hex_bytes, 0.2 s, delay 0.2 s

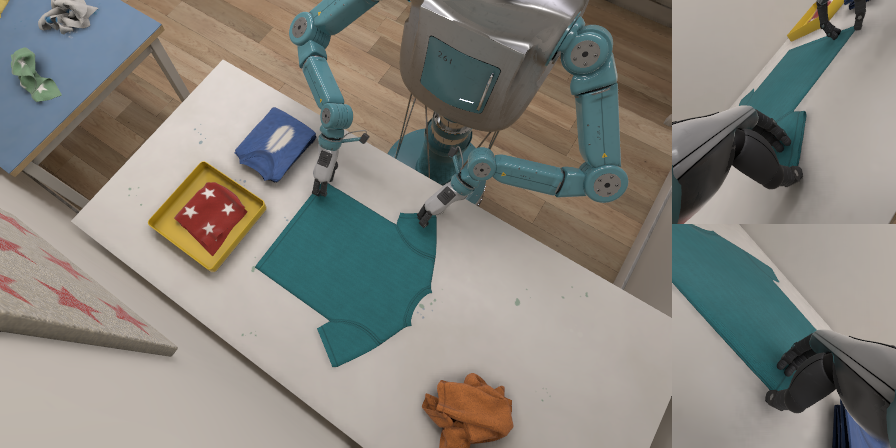R -81 1177 557, -3 100 -7, -43 -7 -90, 35, tips 15 22 124, 21 72 125, 4 72 126. L 218 1178 458, -6 100 -4, 78 7 62, 35, tips 15 -22 124, 21 -72 125, 4 -72 126. Base. Camera 1196, -4 94 35, 100 5 0

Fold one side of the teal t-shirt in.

80880D825800800800B4180B8507F38007D97F47FF7EF7F47F97F8819800800800B5B80A7B97F380182F7F47FF8217F4800800800
